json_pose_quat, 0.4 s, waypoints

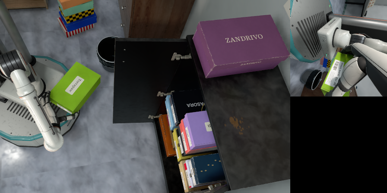R 323 -44 516, 10 86 -50, -99 11 -1, 136, tips 22 -25 169, 30 159 170, 6 159 172, -17 165 162, -40 153 142. Base. Camera 825 -446 1983, -6 41 -91, 91 40 12
{"arm": {"position": [0.323, -0.044, 0.516], "rotation": [0.373, -0.579, 0.644, 0.332], "gripper": 0.136, "thumb": [0.022, -0.025, 0.169], "index": [0.030, 0.159, 0.170], "middle": [0.006, 0.159, 0.172], "ring": [-0.017, 0.165, 0.162], "little": [-0.040, 0.153, 0.142]}, "base": [0.000, 0.000, 0.000]}

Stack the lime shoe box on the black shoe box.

{"arm": {"position": [0.324, -0.044, 0.516], "rotation": [0.375, -0.578, 0.643, 0.334], "thumb": [0.018, 0.004, 0.175], "index": [0.030, 0.140, 0.176], "middle": [0.006, 0.148, 0.173], "ring": [-0.017, 0.158, 0.165]}, "base": [0.048, -0.012, -0.197]}
